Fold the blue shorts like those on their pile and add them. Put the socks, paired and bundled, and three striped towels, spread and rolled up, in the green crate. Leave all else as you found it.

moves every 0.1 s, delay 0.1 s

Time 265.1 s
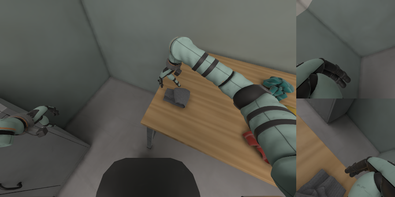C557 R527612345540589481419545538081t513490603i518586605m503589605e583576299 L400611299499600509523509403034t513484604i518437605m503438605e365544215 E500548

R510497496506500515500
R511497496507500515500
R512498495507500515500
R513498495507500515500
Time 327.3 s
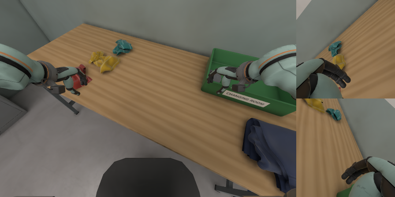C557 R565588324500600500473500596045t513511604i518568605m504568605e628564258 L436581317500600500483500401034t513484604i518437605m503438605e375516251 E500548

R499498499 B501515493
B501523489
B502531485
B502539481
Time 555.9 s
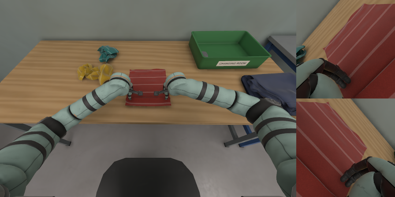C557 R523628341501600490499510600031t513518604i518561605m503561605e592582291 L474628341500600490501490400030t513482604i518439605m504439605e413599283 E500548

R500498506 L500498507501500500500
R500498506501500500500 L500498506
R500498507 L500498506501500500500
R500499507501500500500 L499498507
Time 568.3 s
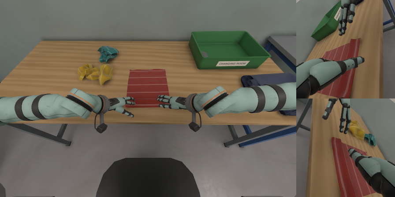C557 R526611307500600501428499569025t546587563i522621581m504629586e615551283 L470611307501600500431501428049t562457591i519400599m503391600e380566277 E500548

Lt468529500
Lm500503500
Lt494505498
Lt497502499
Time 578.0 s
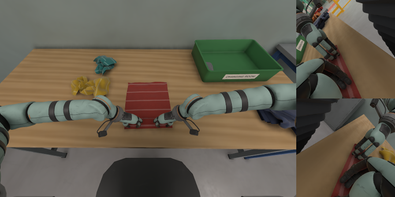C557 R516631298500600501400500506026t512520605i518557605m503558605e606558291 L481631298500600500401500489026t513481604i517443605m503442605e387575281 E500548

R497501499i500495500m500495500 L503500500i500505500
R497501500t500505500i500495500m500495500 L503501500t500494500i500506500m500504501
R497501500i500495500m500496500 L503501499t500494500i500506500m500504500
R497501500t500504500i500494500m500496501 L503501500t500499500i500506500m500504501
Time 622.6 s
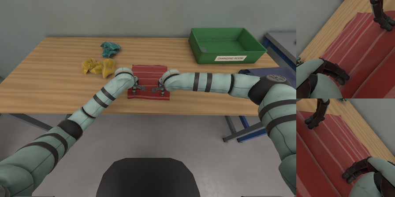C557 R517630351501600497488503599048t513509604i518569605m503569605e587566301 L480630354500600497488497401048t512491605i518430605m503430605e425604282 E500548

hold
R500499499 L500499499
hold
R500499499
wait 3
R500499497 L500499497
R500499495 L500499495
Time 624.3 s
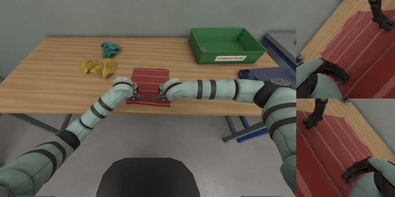C557 R518631340501600497488503599048t513509604i518569605m503570605e590568299 L480631341500600497488497401049t512491605i518430605m503430605e423609275 E500548

R500499480 L500501478
R500499482 L500500480
R500500485 L500500483
R500500488 L500500486m500501500
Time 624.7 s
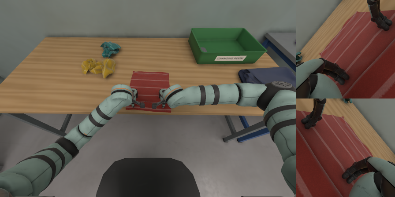C557 R518631332500600497488503599048t513509604i518569605m503570605e592569297 L480631332500600497488497401049t512491605i518430605m503430605e422613269 E500548

R500499491 L500500490
R500500494m500499500 L500500494i499501500
hold
hold
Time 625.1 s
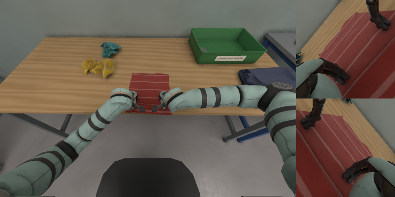C557 R518631329501600497488503599048t513509604i518569605m503570605e593570297 L480631329500600497488497401049t512491605i518430605m503430605e422615266 E500548

Li500502500
Lm500501501
Rt500499500 L500500499
L500500498
L499500496
L499500494i500499500
L500500493m501502500
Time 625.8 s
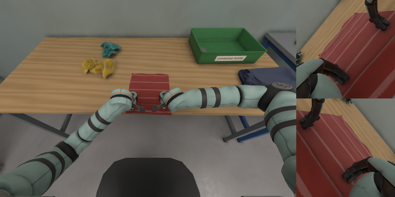C557 R518631329501600497488503599048t513509604i518569605m503570605e593570297 L480631328500600497488497401048t512491605i517432605m503430606e422615265 E500548

L500500494
Rm500499501 L500500495
hold
Lm500501500
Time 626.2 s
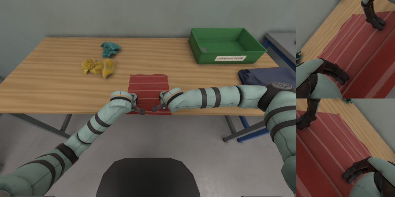C557 R518631329501600497488503599048t513509604i518569605m503570605e593570297 L480631326500600497488497401048t512491605i517431605m504431605e422616264 E500548

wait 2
R499497498501500500500t500499500i500501500 L500496499501500500500t500501500i500499500m499499500
R498493497502500501500m499500500 L500493499503500500500
R498489496504500501500m500501499 L501490498505500500500
R498487493507500501500 L502488495507500499500m500499500
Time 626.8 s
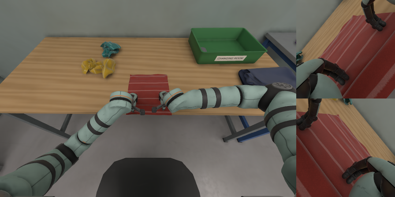C557 R517630328500600499488501599049t513508604i518570605m503569606e593570296 L480629325500600499488499401049t512492605i517430605m503430605e422616263 E500548

R498490489510500501500 L501491493509500499500
R499495486511500501500 L500495491511500499500
R499498484511500501500 L500497488511500499500
R500498484511500501500 L499498487511500499500
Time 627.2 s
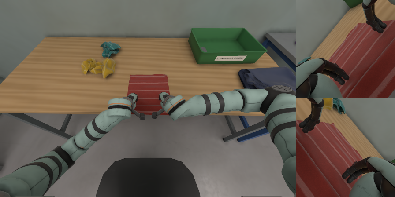C557 R517626324498599512488488599050t513508604i518570605m503570605e594572295 L481626323501599512488512402050t512492605i517430605m503430605e419616261 E500548

R500499485511500502500 L499499488512500498500
R500501486512500502500e501515492 L500501488512500498500
R500505489512500501500e499515493 L500506491511500499500
R500510493511500501500e498515493 L500509494511500499500
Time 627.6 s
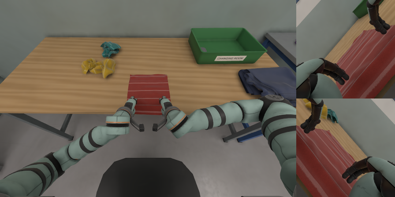C557 R517626319496596529488470595050t513508604i518570605m503570605e595579292 L481626319503595530489530405050t512492605i517430605m503430605e412617255 E500548

R500510496508500501500 L499509496508501499500
R500506497505500501500 L499507497505501499500
R500503498 L500503499
R500500499
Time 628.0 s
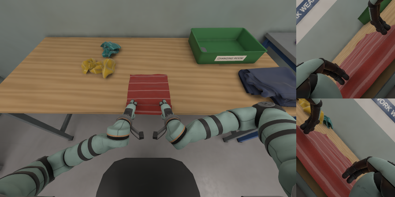C557 R517630317494591541489459590050t513508604i518570605m503570605e594584289 L481630318505591541489542410050t512492605i517430605m503430605e408616251 E500548

hold
hold
R500499502 L500499502
R500499505 L500499505e500497507
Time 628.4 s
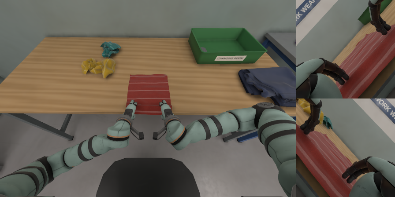C557 R517630317494591541489458590050t513508604i518570605m503570605e594585289 L481630318505591542489542410050t512492605i517430605m503430605e407616252 E500548

R500498506501500499500 L500498506e500497508
R501498506 L500498506500499500500e501498506
R500497505 L500497505
R500495504 L500495504
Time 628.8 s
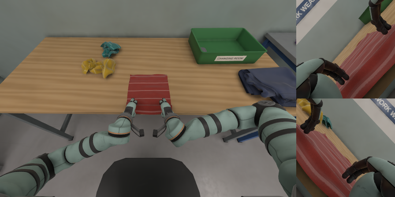C557 R517630320495591542489458590050t513508604i518570605m503570605e594583290 L481630320505591542489542410050t512492605i517430605m503430605e408615254 E500548

R500494503 L500494503
R500493502 L500493502
R500492502 L500493502
R500493503 L500493502
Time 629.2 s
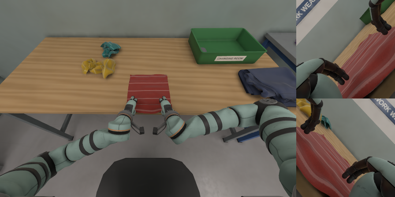C557 R517628322495591542489458590050t513508604i518570605m503570605e594582290 L481628322505591542489542410050t512492605i517430605m503430605e408615255 E500548

R500494505 L500494503
R500495506 L500495504
R500497505 L500497506
R500497504 L500497506
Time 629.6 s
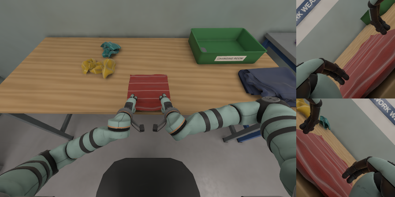C557 R517626325495591542489458590050t513508604i518570605m503570605e594580291 L481626324505591542489542410050t512492605i517430605m503430605e409614257 E500548

R500497504e499494504 L500497506
R500498503 L500498505
L499499503
hold
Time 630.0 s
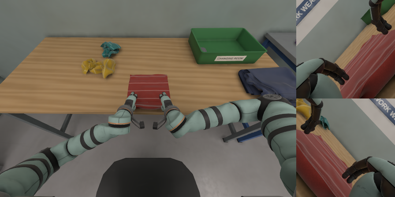C557 R517626326495591542489458590050t513508604i518570605m503570605e594578292 L481626327504591542489542410050t512492605i517430605m503430605e409614259 E500548

hold
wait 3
Rt500505500i500495500m500495500 L500499498t500496500i500505500m500505500
R500499498
R500500497t500505500i500495500 L500500498t500496500m500505500
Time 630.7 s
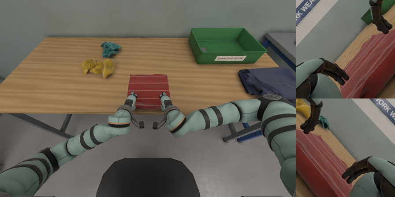C557 R517626326495591542489458590046t513510604i518568605m503568605e594578292 L481626327505591542489542410047t512491605i517432605m503432605e409614259 E500548

Rt500504500i500495500m500495500 L500500497t500496500i500505500m500505500
R500499498t500504500i500495500m500495500 L500500497t500496500i500505500m500505500
R500499498t500504500 Lt500496500i500505500m500505500
R500499498t500504500i500496500m500496500 L500500498500500499500t500496500i500505500m500505500
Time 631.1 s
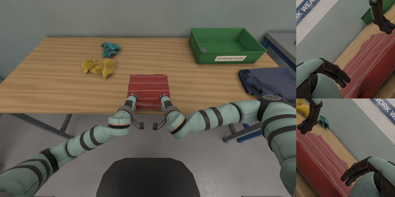C557 R517626326495591542489458590035t513515604i518562605m503562605e594579292 L481627326505591542489542410036t513486605i517438605m503438605e409614258 E500548

R500500497t500504500i500496500m500496500 L500500497t500495500i500505500m500505500
Rt500504500i500496500m500496500 Lt500495500i500506500m500505500
R500499498t500504500i500496500m500496500 L499499498t500495500i500506500m500505500
R501499498t500504500i500496500m500496500 L499500498t500495500i500506500m500505500
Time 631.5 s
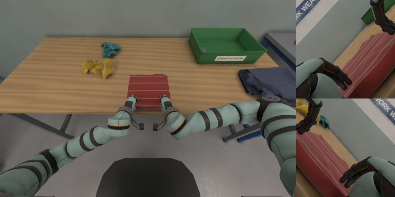C557 R517627325495591542489458590026t513519605i518557605m503558605e594579292 L481627326505591542490542410025t513481605i517444606m503444605e409614258 E500548

R501499498t500505500i500496500m500496500 L500500498t500494500i500506500m500505500
R500499498t500505500i500496500m500496500 L500499498t500494500i500506500m500506500
R500499498t500505500i500496500m500496500 L500499497501501500500t500494500i500506500m500506500
R500499497t500505500i500496500m500496500 L500500497t500494500i500506500m500506500
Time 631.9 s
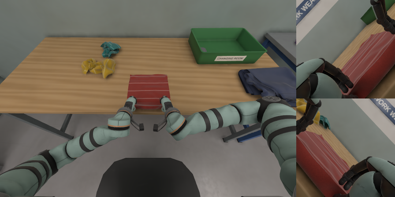C557 R517627325495591542489458590016t513524605i518553605m504553605e595580291 L481627325505591542489542410012t513475605i517451606m503450606e409614257 E500548

Rt500505500i500496500m500496500 L499500498500500500500t500494500i500506500m500506500
R500499498t500505500i500496500m500495500 L499500498t500494500i500507499m500506500
R500500498t500505500i500495500m500495500 L500499498t500494499i500507498m500506499
Rt500505500i500495500m500495500 Lt500493499m500506499
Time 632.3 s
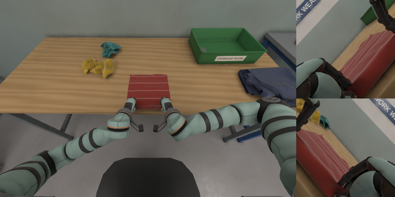C557 R517627324495591542489458590006t513530605i518548605m504548605e595580291 L480628325506591542489542410001t513470605i517457606m503457606e408614256 E500548

Rt500505500i500495500m500495500 Li500503499m500502499
Rt500506500i500495500m500495500 L500499499t500489497i499506498m500503498
Rt500507500i500494499m500495500 Lt501483494i499511496m501505497
Rt500508499i500493498m500494499 Lt502479492i498514494m501507496
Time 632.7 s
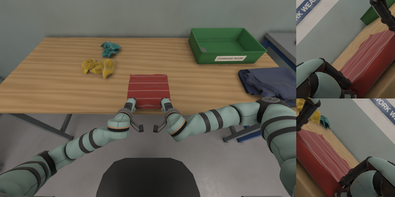C557 R517628324495591542489458590000t513531606i518545606m503544606e595580291 L480628324506591542489542410000t513469606i518457606m503458606e408614256 E500548

Rt500510497i499494498m500496498
Rt501519494i498488495m501492496 Lm500507497
Rt501525491i498485493m501490495
Rt502525491i498484493
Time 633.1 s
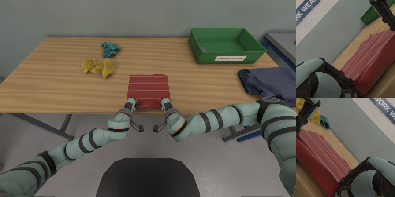C557 R517628324495591542489458590000t513532606i517544606m503543607e595580291 L480628324506591542489542410000t515468605i523459605m503461604e408614256 E500548

Rt502525491 Lt500479492
Lm501504498
hold
hold
R500497501496500500500m501488494 L500497501497500500500e501498506
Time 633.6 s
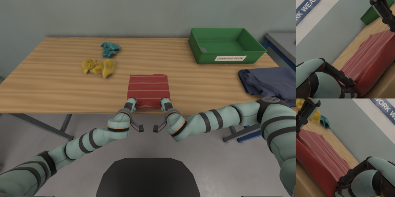C557 R517628324495591542489458590000t513532606i521543606m503544608e595580291 L480628324506591542489542410000t515468606i523459605m503462605e408614256 E500548

R500495503492500500500 L500495502492500501500e505499510
R500494504489500500500 L500493504488500501500e510500511
R500493506486500499500 L500492505486500501500e514501512
R500493507484500499500 L500491505485500501500e517500514
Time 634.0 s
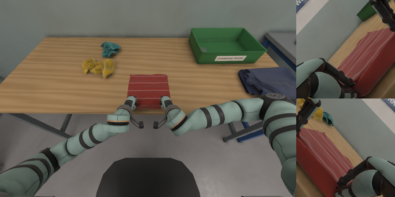C557 R517626325495595532489468594000t512531606i521542606m501543608e595576293 L480627325505595532489532406000t515468606i523459605m503462605e410614259 E500548

R500493506484500499500 L500492505484500501500
R500493507484500500500 L500494506484500501500
R500494507484501500500 L500495507484500501500
R500495507484501500500 L500495507484500500500
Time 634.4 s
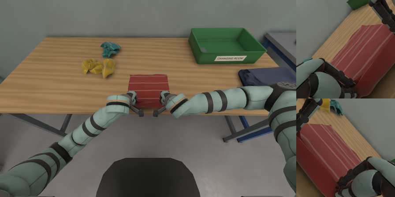C557 R517625327496600508488491599000t512532606i521542606m501544608e595567296 L480625327504600508488509401000t515468605i523459605m503462605e418614265 E500548

R500496507484500500500 L500495507485499500500
R500496507484500500500 L500496508485499501500
R500497507485500500500e493487507 L500498508484500501500e515491519
R500499508485499500500t503527491 L499499507484501500500
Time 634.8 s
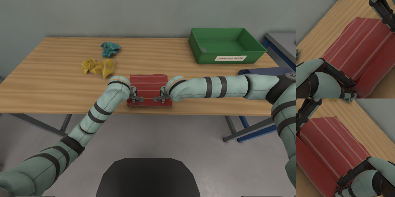C557 R517623330496599484489516598000t512532606i521542606m501544608e594561299 L480623330503599484489485402000t515468605i523459605m503462605e427613271 E500548

R499500508484499500500 L499500507485501500500
R499500508484500499500 L500501508485500500500e505485520
R500501508485500499500 L500501508485500500500e499480524
R500502507485499500500 L499501507485500500500e500480522
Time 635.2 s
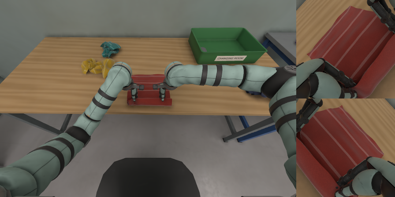C557 R517624333497592460489539591000t512532606i521542606m501544608e589558301 L480624333503592461488461409000t515468605i523459605m503462605e431607280 E500548

R500503507484499500500 L500502507484500500500e501479521
R500504507485500500500 L500503507485501500500e502478521
R500505507485500500500 L499504507485501500500
R500507507485499499500 L499506507485500500500
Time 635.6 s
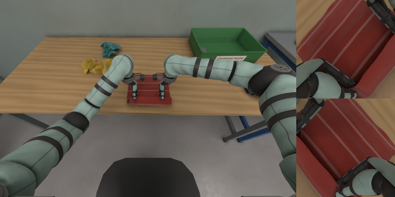C557 R517625336497580440488560579000t512532606i521542606m501544608e583559304 L481626336502580439487440421000t515467605i523459605m503462605e431598289 E500548

R500508506485499499500 L500507506486500501500
R500506504488500500500 L500506504489500501500
R500504502493500500500 L500504502492501500500
R500501500497499500500
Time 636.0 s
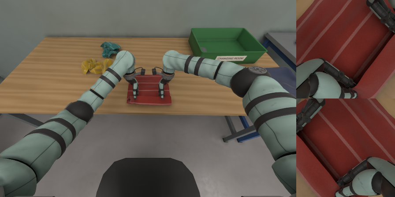C557 R517628338498564423487576564000t512532606i521542606m501544608e573563306 L480629338501564423488424436000t515467605i523459605m503462605e437591295 E500548

hold
hold
hold
hold
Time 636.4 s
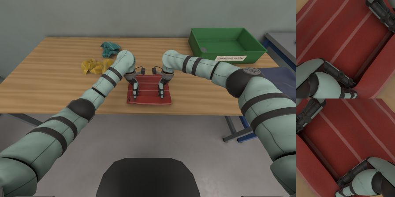C557 R517629339499562421487578561000t512532606i521542606m501544608e571564306 L480629339501562421487422439000t515467605i523459605m503462605e439590296 E500548

hold
R500499499
hold
L499499499
R500499499
R500500499
hold
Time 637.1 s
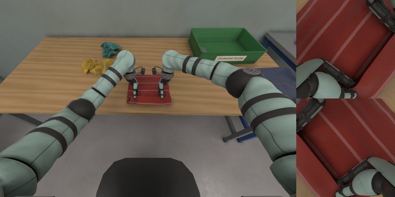C557 R517629339499562421487578561000t512532606i521542606m501544608e571564306 L480629339501562422487422438000t515467605i523459605m503462605e439590296 E500548

L500499498
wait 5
R499500499
hold
hold
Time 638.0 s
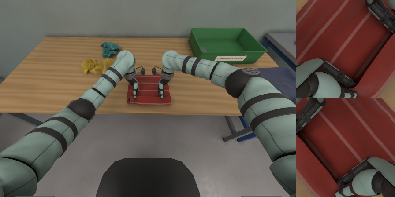C557 R517630339499562422487578562000t512531606i521542606m501544608e570565306 L480629339501562422487422438000t515467605i523459605m503462605e439590296 E500548

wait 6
R500499497 L500500497
R500499495 L500499495
R500500492 L499499492
R500500489 L499499488
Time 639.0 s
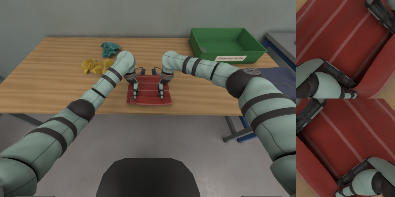C557 R517630338499562422487578562000t512532606i521542606m501544608e571564306 L481629338501562422487422438000t515467605i523459605m503462605e438591295 E500548

R500499485 L499499484
R500499483 L499499481
R501500482 L500499480
R500500482 L499499481
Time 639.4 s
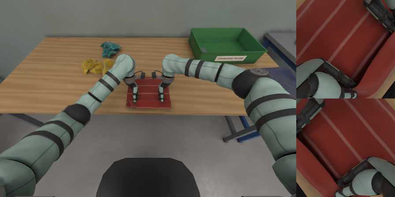C557 R517630332499562422487577562000t512532606i521542606m501544608e575564305 L481629331500563422487423438000t515467605i523459605m503462605e433594293 E500548

R500499483 L500500482
R500500485 L500499484
R501500489 L499499488
R501500492 L499500492
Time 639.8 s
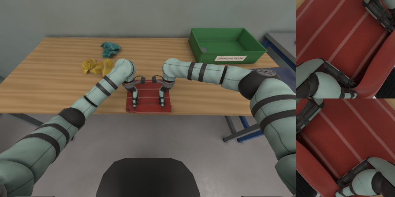C557 R517630326499562422487577562000t512531606i521542606m501543608e579564304 L481629325500563422487423438000t515467605i523459605m503462605e428596290 E500548

R500500495 L500500495
hold
hold
R500498497 L499498497
R501497496t502522493i496489495m503493495 L499496496t500484494i494509496m500501499
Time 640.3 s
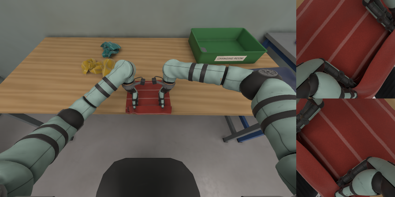C557 R517630325499562422487578562000t512531606i521542606m501543608e580564304 L481629323501562422487422438000t515467605i523459605m503462605e427597290 E500548

R501497496t501506498i497501499m502503497 L499495495t499498498i495497500m500490501e493494504
R500496496t500489499i497514500m501512498 L499495496t498511499i496486500m500484501e492492505
R500496496t500487498i497516500m501514498 L499495497t499515500i499485500m500481501e494493504
R501496496t500484497i498516499m501516499 L499494496t499516500i498483499m501483500e495494503
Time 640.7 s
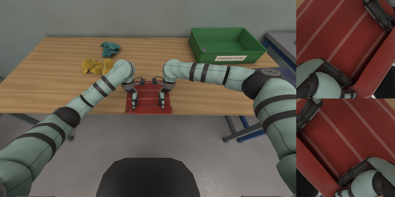C557 R517629323499562422487578562002t512532606i520546606m502547606e582563304 L480628322500562422487422438000t513467604i519454606m503455605e424594291 E500548

R501497496t500492499i499508500m502515500 L499494496t500508500i499491500m500491500e495494503
R500497497m502514500 L499495497i499497500m500494500e496495503
R500498497m501513501 L500496497m500496500e497496502
R500498497t500501500i500499500m501511501 L499496497m500499500e498497501
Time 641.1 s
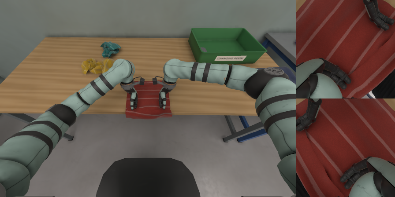C557 R517627322499562422487577562028t512518604i518560605m504557603e583562304 L480626321500562422487422438029t513481605i518440605m503440605e421592292 E500548

Rm500511502 L499496498t500499500m500501500
Rm500509502
Rm500508503
Rm499508503
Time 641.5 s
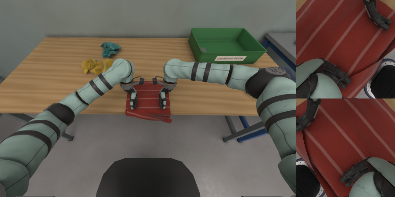C557 R518627322499562422487577562029t512519604i518560606m504561603e583561304 L480625320501562422487422438029t513481605i518440606m503439605e420591292 E500548

Rm499507503
hold
Rm499506502
hold
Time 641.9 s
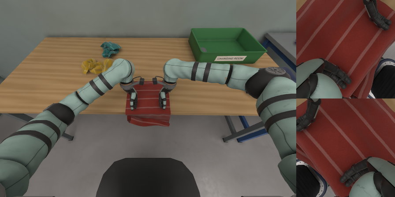C557 R517627322499562422487577562029t512519604i518560606m504561606e583561304 L480625320501562422487422438028t513481605i518440606m503440605e420591292 E500548

Rm499505501
Rt500499501i500501500m499506501 Lt500501500
R501501501t500496500i500504500m499509500 L500499502t500504500i500496500m500496500
R501501507m499510500 L500499508
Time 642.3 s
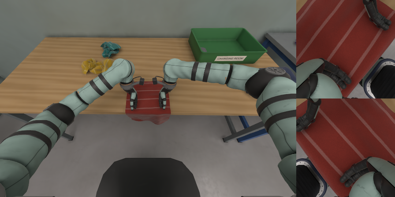C557 R517627322499562422487577562029t512519604i518560606m504561606e583561304 L480625320501562422487422438028t513481605i518440606m503440605e420591292 E500548

R501501514 L500498514
R501501520m499511501 L500499520m500499500
R501501522m500512501 L500499522
R500501522 L500498522501500500500e517497506
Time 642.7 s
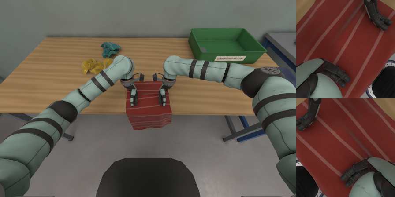C557 R518627328499562422487578562034t512515604i518563606m503561605e580562305 L480626327501562421487422439035t513484605i518437606m503436605e424589295 E500548

R500497517505500500500m500513501 L501495518506500500500
R499491511512500500500 L502491513513500500500
R499485507516499500500 L502485509516500499500
R498480504516499501500m500501500 L502482506517501499500
